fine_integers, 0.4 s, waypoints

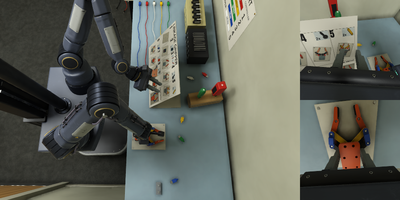R 396 -153 849, 1 1 -100, -4 -100 -1, 51. L 473 62 1036, 76 -25 -60, -31 -95 0, 28. Base. Camera 431 -277 1917, 0 30 -96, 100 -3 -1
39604,-15269,84890,-31354,572,-91,5139,47264,6171,103560,26609,-4223,13200,2846,0,0,0

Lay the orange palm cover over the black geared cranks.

39561,-15321,84294,-31444,574,-73,4152,47269,6175,103558,26612,-4225,13203,2846,1,-2,1
